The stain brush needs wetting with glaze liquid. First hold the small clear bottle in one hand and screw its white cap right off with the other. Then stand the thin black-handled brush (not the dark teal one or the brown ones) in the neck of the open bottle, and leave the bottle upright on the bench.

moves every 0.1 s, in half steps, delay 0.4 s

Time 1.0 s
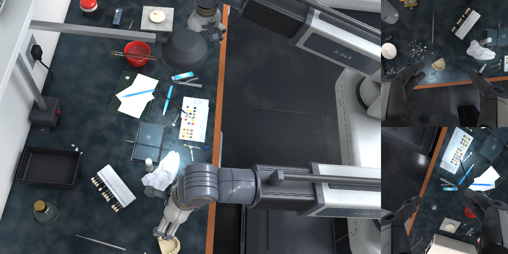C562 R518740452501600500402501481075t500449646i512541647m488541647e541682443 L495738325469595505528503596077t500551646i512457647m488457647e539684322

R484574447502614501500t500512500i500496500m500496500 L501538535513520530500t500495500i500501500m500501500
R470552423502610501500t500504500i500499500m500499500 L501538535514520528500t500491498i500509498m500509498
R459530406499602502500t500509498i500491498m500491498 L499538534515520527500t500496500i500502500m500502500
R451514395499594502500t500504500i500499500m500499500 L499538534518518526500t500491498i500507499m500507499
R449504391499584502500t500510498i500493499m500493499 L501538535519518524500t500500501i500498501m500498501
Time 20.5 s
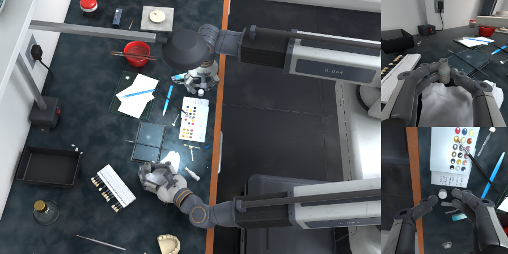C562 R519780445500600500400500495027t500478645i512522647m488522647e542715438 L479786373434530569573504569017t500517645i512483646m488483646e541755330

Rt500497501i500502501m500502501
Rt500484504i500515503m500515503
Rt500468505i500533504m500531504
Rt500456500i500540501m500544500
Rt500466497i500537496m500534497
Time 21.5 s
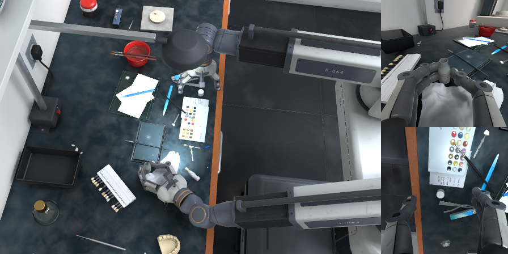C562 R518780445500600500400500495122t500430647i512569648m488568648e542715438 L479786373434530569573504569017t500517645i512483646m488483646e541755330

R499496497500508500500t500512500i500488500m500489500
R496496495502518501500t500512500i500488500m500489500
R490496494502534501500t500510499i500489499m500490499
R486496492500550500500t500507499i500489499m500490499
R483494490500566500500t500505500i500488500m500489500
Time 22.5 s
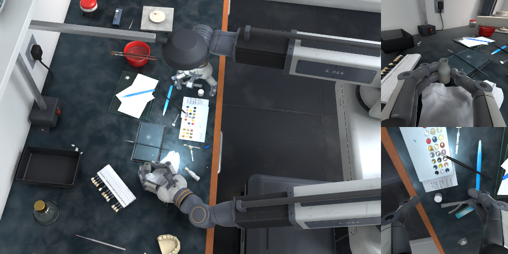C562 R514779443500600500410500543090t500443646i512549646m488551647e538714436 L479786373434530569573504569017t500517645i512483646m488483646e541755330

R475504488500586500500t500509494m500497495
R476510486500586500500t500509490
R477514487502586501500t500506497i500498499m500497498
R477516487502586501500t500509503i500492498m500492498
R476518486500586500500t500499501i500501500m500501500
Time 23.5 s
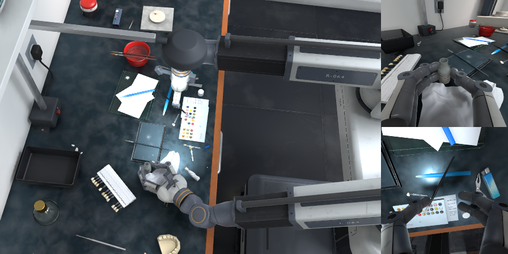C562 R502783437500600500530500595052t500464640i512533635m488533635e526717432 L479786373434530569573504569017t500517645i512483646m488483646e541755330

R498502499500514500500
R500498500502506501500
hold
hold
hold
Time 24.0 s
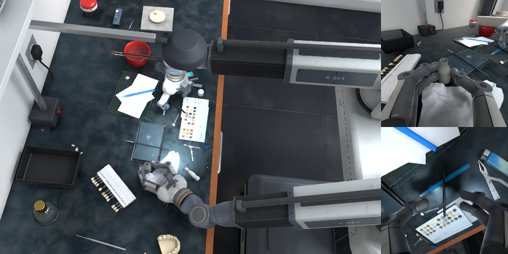C562 R498786435500600500568500573056t500463634i512536636m488535636e522721430 L479786373434530569573504569017t500517645i512483646m488483646e541755330

R501500498t500508495i500493495m500493495
R503504499497500501500t500512495i500488495m500489495
R503506499i500489496m500489496
R502508501i500492498m500492498
R501508498i500494499m500494499
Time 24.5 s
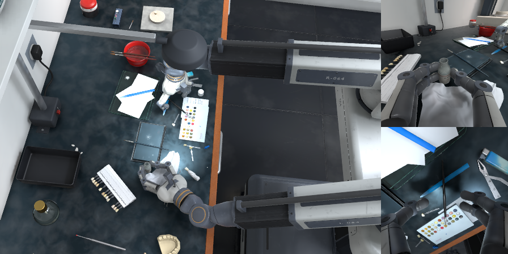C562 R498786435500600501569500572052t500465633i512534635m488534635e522721430 L479786373434530569573504569017t500517645i512483646m488483646e541755330

R501508498t500505500i500495500m500494500
R503508499t500506500i500495500m500495500
R503508499t500504500i500496500m500496500
R502508501t500503500
R500508500t500499500i500499500
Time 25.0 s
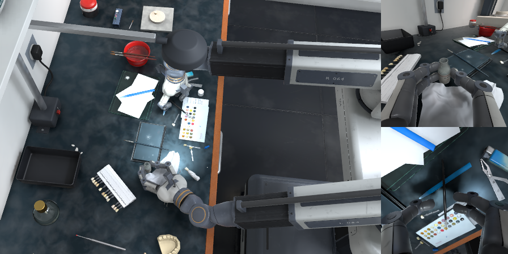C562 R498789435500600499569501572028t500476629i512521631m488521631e522723430 L479786373434530569573504569017t500517645i512483646m488483646e541755330

R500508500t500502499i500497499m500497499
R503508499t500502500i500499500m500500499
R503508499t500503499i500498499m500498499
R503506499t500501500i500501500m500501500
R500504500m500501501
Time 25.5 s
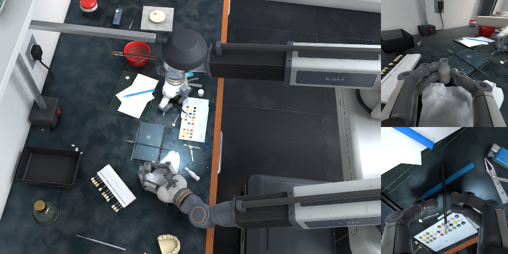C562 R498792435500600499569501572020t500480629i512517630m488517631e522725430 L479786373434530569573504569017t500517645i512483646m488483646e541755330

Ri500501501
R503500499
hold
hold
R500498500i500501501
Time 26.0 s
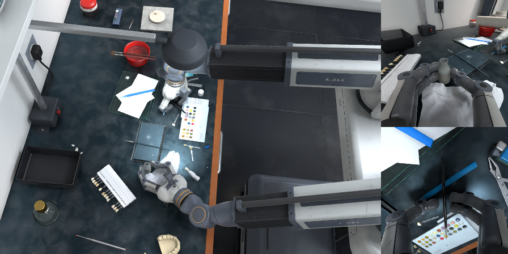C562 R498794435500600499569501572017t500482629i512516630m488516630e522727430 L479786373434530569573504569017t500517645i512483646m488483646e541755330

Rm500501501
hold
hold
Ri500501500
Rm500501500
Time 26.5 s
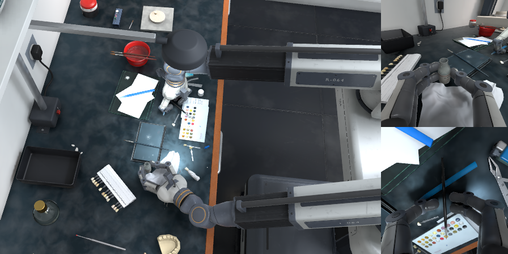C562 R498793435500600500569500572017t500482629i512516630m488516630e522727430 L479786373434530569573504569017t500517645i512483646m488483646e541755330

R503498499t500505500i500495500m500495500
Ri500495500
R503498499500498500500i500495500m500495500
Rt500503500i500495500m500495500
Rt500503500i500495500m500495500
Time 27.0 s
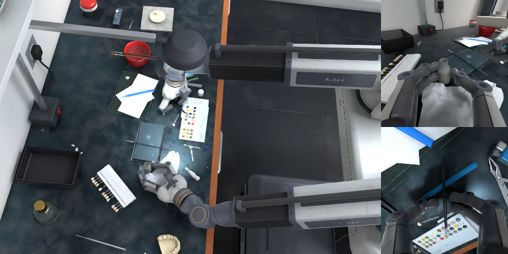C562 R498793435500600500569500572016t500483629i512516630m488516630e522727430 L479786373434530569573504569017t500517645i512483646m488483646e541755330

Rt500503500i500495500m500495500
R500498500t500501500i500495500m500495500
Rt500500499i500500499m500499499
Rt500503497i500499498m500498498
Rt500506496i500497497m500497497
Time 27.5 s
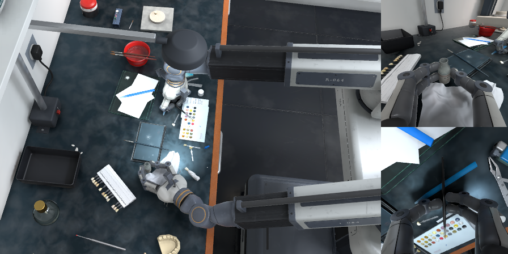C562 R498793435500600500568500573004t500488629i512509630m488509631e522727430 L479786373434530569573504569017t500517645i512483646m488483646e541755330

R502496501
R503492499i500496498m500496498
R503488499t500505498
R501482498502500501500
R500472496502492505500i500495498
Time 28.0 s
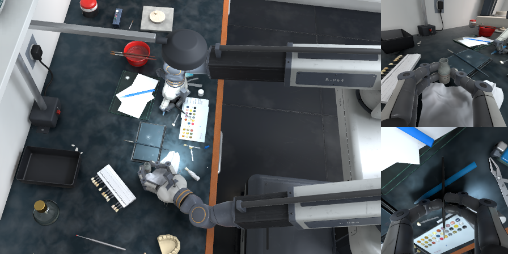C562 R498794435500600500568500573001t500489628i512508630m488507630e522727430 L479786373434530569573504569017t500517645i512483646m488483646e541755330

R499458486502478517500m500495498
R497450477504464530500
R496446470505452537500
R494448467504446541500
R493450464502446545500
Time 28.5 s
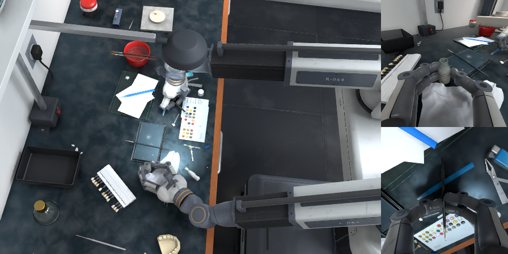C562 R498790434497600500566502576001t500490629i512508630m488508630e523724430 L479786373434530569573504569017t500517645i512483646m488483646e541755330

R493452464500448546500
R492452461498450545500
R488454456497454546500
R487458449497458546500
R486462444494460547500
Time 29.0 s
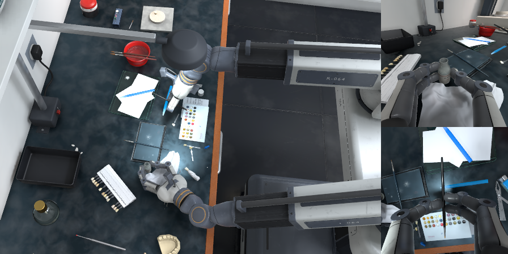C562 R495776425461592493520516597001t500489629i512507630m488507630e543715425 L479786373434530569573504569017t500517645i512483646m488483646e541755330

R483464440491462548500
R481466436490464550500
R479468431490468550500
R478470428489470549500
R477470427487472548500
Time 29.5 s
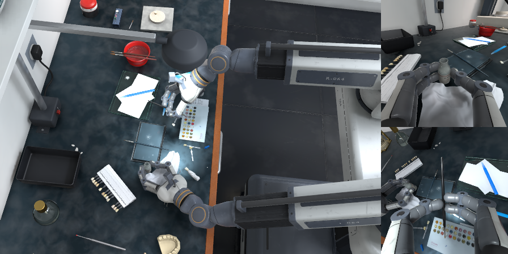C562 R490765412435570471477518596001t500489629i512507630m488507630e554717425 L479786373434530569573504569017t500517645i512483646m488483646e541755330

R476470425486474549500
R474472424485476551500
R474474424484478549500
R473480421482482545500
R477488427483488539500
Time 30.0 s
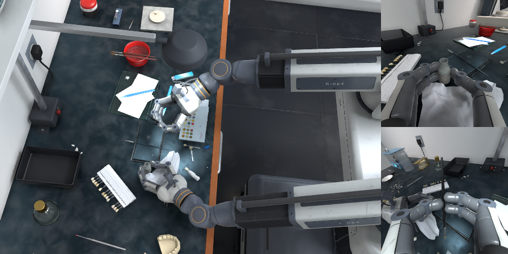C562 R484757393423536448447510584001t500489629i512507630m488507630e555727421 L479786373434530569573504569017t500517645i512483646m488483646e541755330

R481498444488494525500
R490500465492498514500
hold
hold
hold
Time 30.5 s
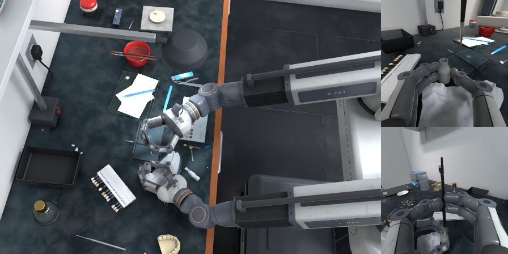C562 R477753375424501435435500576001t500489629i512507630m488507630e547742413 L479786373434530569573504569017t500517645i512483646m488483646e541755330

hold
R500502500
R497506501
R495516502
R495522502
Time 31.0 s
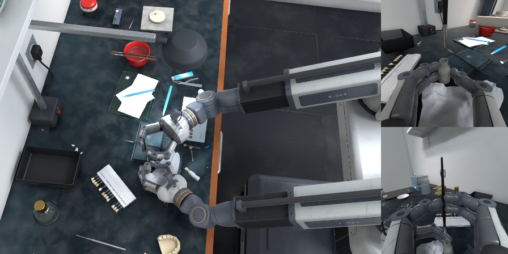C562 R477753373424498435435500576001t500489629i512507630m488507630e546743411 L479786373434530569573504569017t500517645i512483646m488483646e541755330

R499530502
R502532501
R504532500
R504532500
R504532500
